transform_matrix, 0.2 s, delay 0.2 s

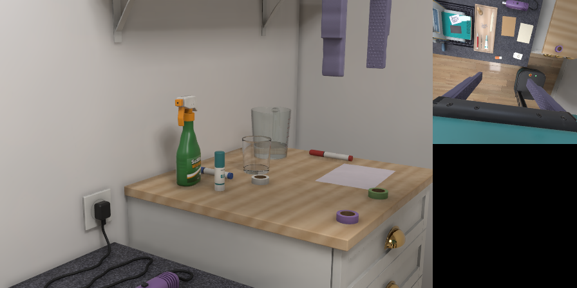R 446 520 354, 0 0 -100, 0 -100 0, 128. Camera 168 1203 408, 58 -79 -22, -81 -59 0
matrix: 1.000 0.000 0.000 0.446 0.000 -1.000 0.000 0.520 0.000 0.000 -1.000 0.354; gripper: 0.128

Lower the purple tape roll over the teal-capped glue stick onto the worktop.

matrix: 1.000 0.000 0.000 0.451 0.000 -1.000 0.000 0.509 0.000 0.000 -1.000 0.341; gripper: 0.111
